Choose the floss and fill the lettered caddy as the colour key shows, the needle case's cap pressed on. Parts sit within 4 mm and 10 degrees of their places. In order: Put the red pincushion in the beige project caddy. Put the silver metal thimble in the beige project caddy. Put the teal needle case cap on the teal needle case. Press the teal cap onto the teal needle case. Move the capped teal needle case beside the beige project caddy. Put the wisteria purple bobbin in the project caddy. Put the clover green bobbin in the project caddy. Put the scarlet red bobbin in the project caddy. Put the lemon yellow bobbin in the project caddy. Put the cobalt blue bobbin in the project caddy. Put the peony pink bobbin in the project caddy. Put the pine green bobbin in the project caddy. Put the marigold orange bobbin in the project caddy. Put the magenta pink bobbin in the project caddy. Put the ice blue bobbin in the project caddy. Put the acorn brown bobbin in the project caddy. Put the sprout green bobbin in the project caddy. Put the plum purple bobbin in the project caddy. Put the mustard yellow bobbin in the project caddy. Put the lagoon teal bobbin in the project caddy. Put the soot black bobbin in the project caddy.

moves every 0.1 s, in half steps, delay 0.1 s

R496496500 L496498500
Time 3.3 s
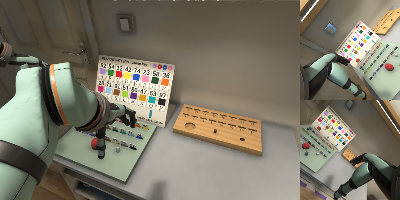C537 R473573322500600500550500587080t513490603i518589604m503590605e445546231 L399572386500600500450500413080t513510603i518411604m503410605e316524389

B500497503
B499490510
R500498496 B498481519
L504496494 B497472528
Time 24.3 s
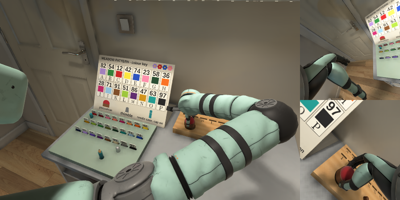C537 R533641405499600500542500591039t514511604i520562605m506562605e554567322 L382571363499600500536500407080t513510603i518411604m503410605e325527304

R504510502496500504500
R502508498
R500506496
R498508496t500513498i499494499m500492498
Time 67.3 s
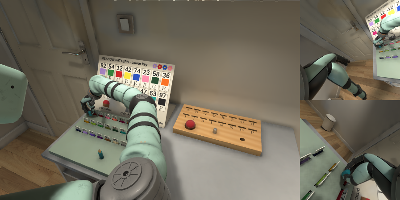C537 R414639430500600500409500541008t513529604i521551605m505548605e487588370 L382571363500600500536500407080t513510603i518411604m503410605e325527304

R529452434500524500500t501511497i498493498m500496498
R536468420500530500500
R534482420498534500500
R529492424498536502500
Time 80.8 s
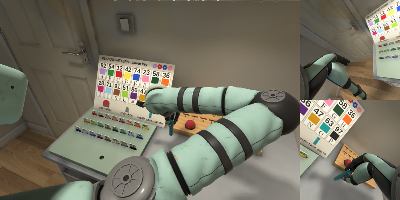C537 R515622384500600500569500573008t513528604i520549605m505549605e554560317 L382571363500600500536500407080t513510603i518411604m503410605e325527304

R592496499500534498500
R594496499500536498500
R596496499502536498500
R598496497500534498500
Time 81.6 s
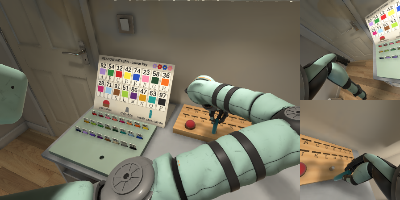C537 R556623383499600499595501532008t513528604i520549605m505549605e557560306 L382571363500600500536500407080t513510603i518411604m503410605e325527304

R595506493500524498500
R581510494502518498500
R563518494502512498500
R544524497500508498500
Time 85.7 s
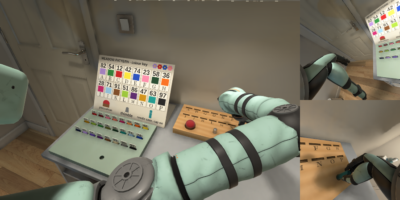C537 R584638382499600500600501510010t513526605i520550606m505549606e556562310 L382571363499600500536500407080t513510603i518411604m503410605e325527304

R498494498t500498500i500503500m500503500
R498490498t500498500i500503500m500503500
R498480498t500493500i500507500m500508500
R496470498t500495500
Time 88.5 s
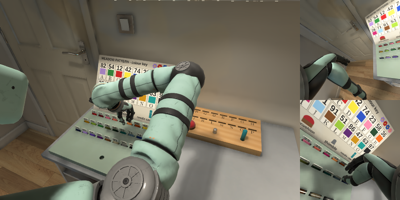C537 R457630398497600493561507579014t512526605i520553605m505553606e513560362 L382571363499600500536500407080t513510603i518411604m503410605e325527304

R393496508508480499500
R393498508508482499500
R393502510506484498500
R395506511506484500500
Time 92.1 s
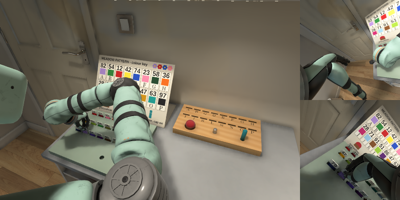C537 R413643404500600500541500591000t513536604i520544605m506544605e473574369 L382571363500600500536500407080t513510603i518411604m503410605e325527304

R523436492
R545446483
R572462475
R594478471e588480496
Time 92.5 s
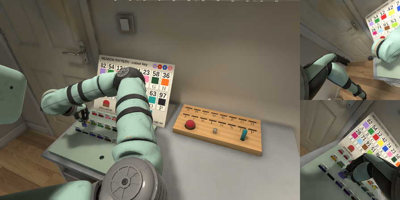C537 R419630401500600501540500592000t513536604i520544605m506544605e484563368 L382571363500600500536500407080t513510603i518411604m503410605e325527304

R604488469e597488491
R606496469e595494485
R606498471
R606498473
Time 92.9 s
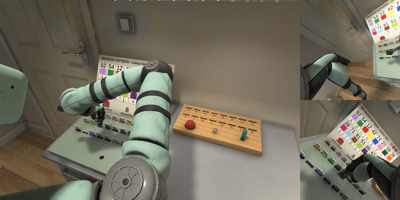C537 R438628396499600501540499592000t513536604i520544605m506544605e500561366 L382571363500600500536500407080t513510603i518411604m503410605e325527304

R608498478
R608498482
R609500484
R609498488
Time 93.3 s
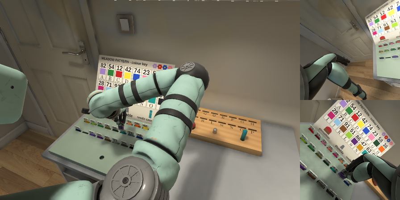C537 R462628391499600501540500592000t513536604i520544605m506544605e523561357 L382571363500600500536500407080t513510603i518411604m503410605e325527304

R609498494
R606498500
R606498508
R605498516500502498500
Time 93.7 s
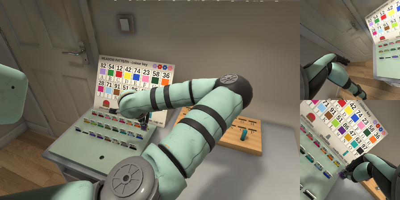C537 R488628390499600500540500592000t513536604i520544605m506544605e546562335 L382571363500600500536500407080t513510603i518411604m503410605e325527304

R603496523
R600496533
R595496543
R588496554
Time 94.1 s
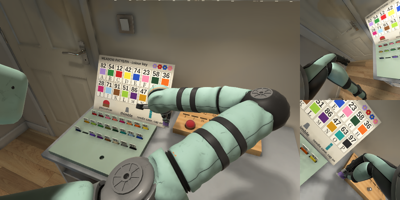C537 R509628395500600500541500591000t513536604i520544605m506544605e552562324 L382571363500600500536500407080t513510603i518411604m503410605e325527304

R580496566
R573496575
R560496582
R550496588e474512556
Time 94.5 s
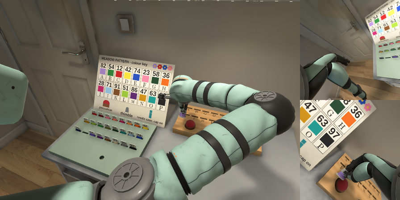C537 R527628409500600499541501591000t513536604i520544605m506544605e552563324 L382571363500600500536500407080t513510603i518411604m503410605e325527304

R538498589e465512566
R526496584
R517500571
R510506555
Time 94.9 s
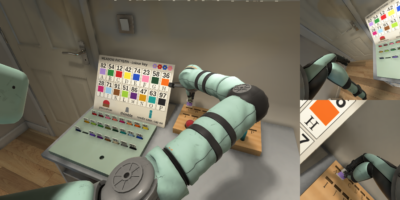C537 R538628430500600499541501591000t513536604i520544605m506544605e544567339 L382571363499600500536500407080t513510603i518411604m503410605e325527304

R501508536
R499510518
R495506508
hold
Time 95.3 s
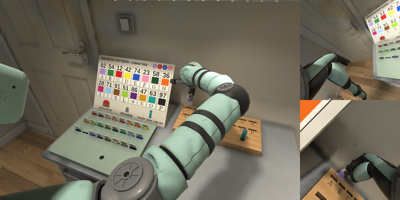C537 R539631437500600500541500591000t513536604i520544605m506544605e541569344 L382571363499600500536500407080t513510603i518411604m503410605e325527304

R496496498
hold
hold
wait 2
R494494498
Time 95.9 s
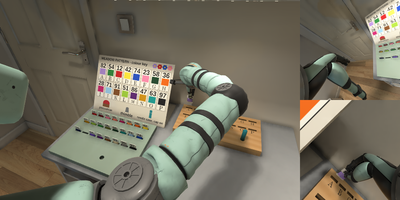C537 R539631438500600500541500591000t513536604i520544605m506544605e541569344 L382571363499600500536500407080t513510603i518411604m503410605e325527304

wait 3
R498496496
hold
hold
R498506496504502496500
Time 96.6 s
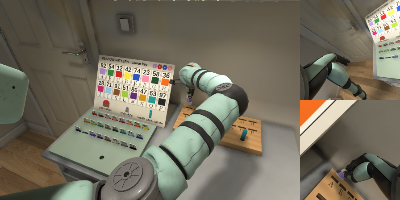C537 R539631438500600500541500591000t513536604i520544605m506544605e541569344 L382571363499600500536500407080t513510603i518411604m503410605e325527304

R499516492511502493500
R497522490513502493500
R497524492510502495500
R498522496506502496500
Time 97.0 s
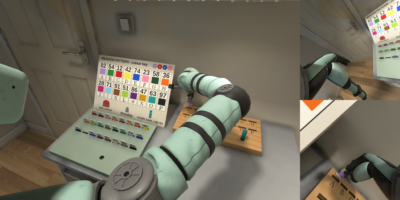C537 R539635437504600506542493590000t513536604i520544605m506544605e542570343 L382571363500600500536500407080t513510603i518411604m503410605e325527304

R498518496
R498514496
R498512498
R498510498
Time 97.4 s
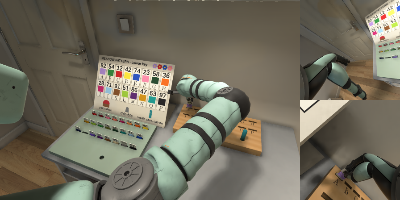C537 R539640437506599509543490590000t513536604i520544605m506544605e542572343 L382571363499600500536500407080t513510603i518411604m503410605e325527304

R498508498
R498506498
R498504498
hold
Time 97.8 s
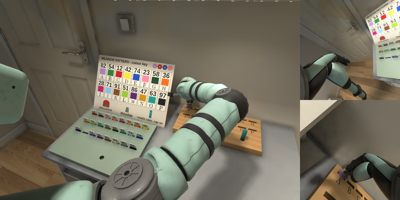C537 R539643437506599509543490590000t513536604i520544605m506544605e542573344 L382571363499600500536500407080t513510603i518411604m503410605e325527304

hold
hold
R498496496t501508497i499496499m499495498
R498498496t500501500i500499500m500499500
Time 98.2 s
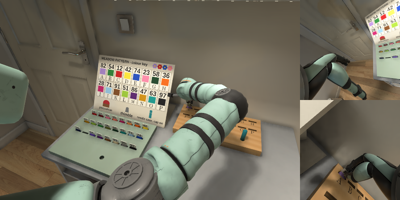C537 R539643437506599509543490590000t513536604i520544605m506544605e542573344 L382571363499600500536500407080t513510603i518411604m503410605e325527304

Rt500499500i500501500m500501500
R498496498t500499500i500502500m500502500
R498494498t500498499i500502499m500502499
R498492498t500498500i500503500m500503500
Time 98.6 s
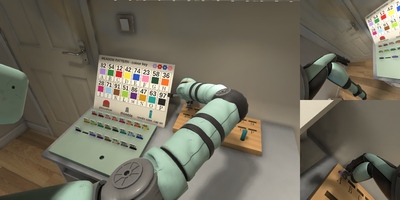C537 R539643437506599509543490590000t512533604i520546606m506546605e542573344 L382571363499600500536500407080t513510603i518411604m503410605e325527304

R500482498t500493500i500506500m500506500
R498470494
R494464477
R489466455
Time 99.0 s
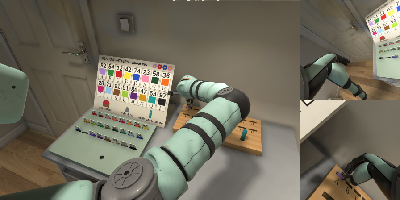C537 R538639436506599509543490590011t512528604i520551605m506552605e542572343 L382571363499600500536500407080t513510603i518411604m503410605e325527304

R481476430i500501500
R472486412
R461492405498498502500
R453496404496498502500
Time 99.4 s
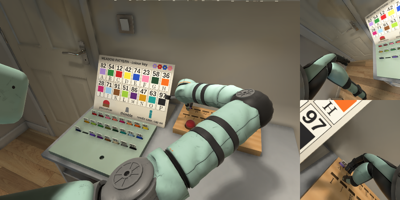C537 R532635418506599509542489590013t512526604i520553605m506553605e550566330 L382571363499600500536500407080t513510603i518411604m503410605e325527304

R440498410496500502500
R430498417496500502500
R419498428496500502500
R410498441496500504500e488498523
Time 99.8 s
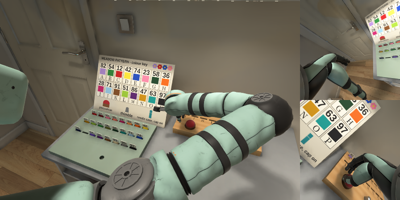C537 R520635402505600508542491590013t512526604i520553605m506553605e553564324 L382571363499600500536500407080t513510603i518411604m503410605e325527304

R401498457496498504500e475498546
R396498469496498502500e465506564
R393498482496500502500
R392496492496500502500
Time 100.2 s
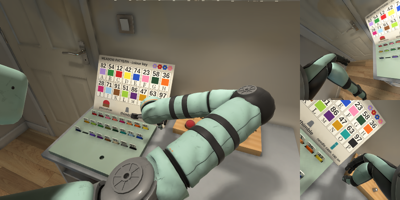C537 R499635394503600506542493591013t512526604i520553605m506553605e548564332 L382571363499600500536500407080t513510603i518411604m503410605e325527304

R394496502496498502500
R393496510
R395496517498500502500e410504576
R396496523498500502500
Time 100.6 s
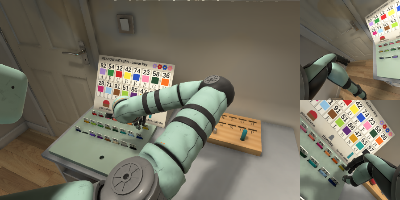C537 R475635396502600503541496591013t512526604i520553605m506553605e534567350 L382571363499600500536500407080t513510603i518411604m503410605e325527304

R396496527498498502500
R400496529498498502500
R401496533
R403496537500498502500
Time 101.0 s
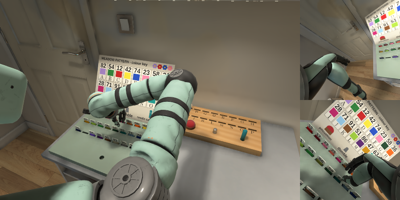C537 R450635403502600501541498591013t512526604i520553605m506553605e509568365 L382571363499600500536500407080t513510603i518411604m503410605e325527304

R411500536
R421504535500500504500
R436510530
R452516523
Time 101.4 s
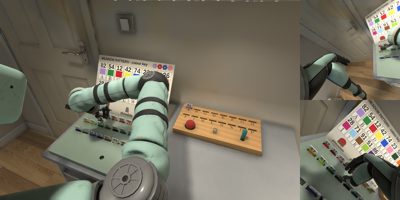C537 R432637411500600499541500591013t512526604i520553605m506553605e492572369 L382571363500600500536500407080t513510603i518411604m503410605e325527304

R473518514
R490516505
R500508502502498500500
hold
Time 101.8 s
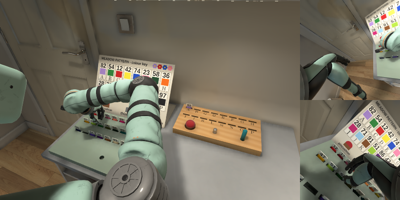C537 R428641413500600500541500591013t512526604i520553605m506553605e487575370 L382571363500600500536500407080t513510603i518411604m503410605e325527304

R502498498
hold
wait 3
R504498498
R506498498
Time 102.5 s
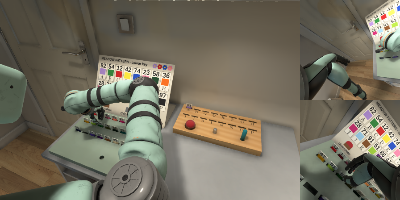C537 R428641413500600500540500591013t512526604i520553605m506553605e487576370 L382571363500600500536500407080t513510603i518411604m503410605e325527304

hold
hold
R500496498
R500498498
R500508498
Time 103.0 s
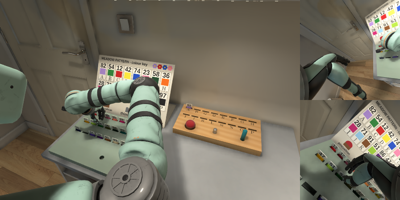C537 R428641413500600500540500591013t512526604i520553605m506553605e488576370 L382571363500600500536500407080t513510603i518411604m503410605e325527304

R498518498t500502500i500497500m499497500
R500516498t500504500i500495500m499495500
R502510498i500495500m500495500
R502506498t500504500i500495500m500495500
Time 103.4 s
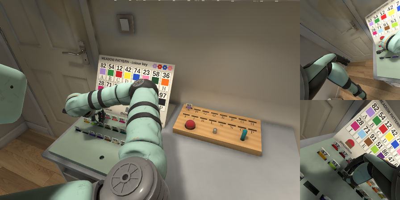C537 R428645413500600500540500591006t513529604i520549605m505548605e487578370 L382571363500600500536500407080t513510603i518411604m503410605e325527304

R500502498t500503500i500495500m500495500
Rt500503501i500494500m500495500
Rt500503501m500496500
Rt500502500m500499499
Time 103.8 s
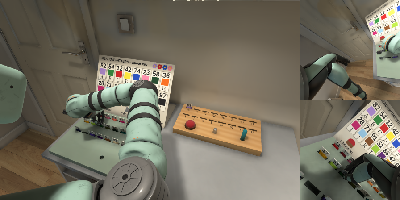C537 R428646414500600500540500591000t513532605i520544606m505544606e487578370 L382571363500600500536500407080t513510603i518411604m503410605e325527304

R502496498t501507497i499496498m500497498
R502486498t502514494i498493497m499494496
R500472498t502519491i497491496m499491495
R500452496i497492496
